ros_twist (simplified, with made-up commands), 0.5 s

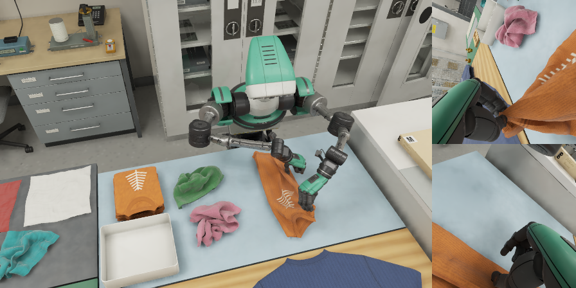R 489 52 846, 0 0 -100, -6 100 1, 16, tips 15 25 125, 15 69 125, 6 43 74, -10 40 66, -21 39 60. L 737 14 938, 43 2 -90, -5 100 0, 0, tips 10 -49 120, 18 -58 125, 2 -58 126, -12 -51 121, -28 -53 109. Base. Camera 1444 -477 2077, -69 13 -71, 19 98 -1

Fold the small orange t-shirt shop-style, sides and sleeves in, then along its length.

right_twist: {linear: {x: 0.003, y: -0.001, z: -0.014}, angular: {x: 0.00, y: 0.00, z: 0.00}}
right_gripper: {position: 0.018}
right_thumb: {thumb_x: 0.000, thumb_y: 0.000, thumb_z: 0.000}
right_index: {index_x: 0.000, index_y: 0.000, index_z: 0.000}
right_middle: {middle_x: 0.000, middle_y: 0.000, middle_z: 0.000}
right_ring: {ring_x: 0.000, ring_y: 0.000, ring_z: 0.000}
right_little: {little_x: 0.000, little_y: 0.000, little_z: 0.000}
left_twist: {linear: {x: 0.000, y: 0.000, z: 0.000}, angular: {x: 0.00, y: 0.00, z: 0.00}}
left_gripper: {position: 0.000}
left_thumb: {thumb_x: 0.000, thumb_y: 0.000, thumb_z: 0.000}
left_index: {index_x: 0.000, index_y: 0.000, index_z: 0.000}
left_middle: {middle_x: 0.000, middle_y: 0.000, middle_z: 0.000}
left_ring: {ring_x: 0.000, ring_y: 0.000, ring_z: 0.000}
left_little: {little_x: 0.000, little_y: 0.000, little_z: 0.000}
cmd_vel: {linear: {x: 0.000, y: 0.000}, angular: {z: 0.000}}
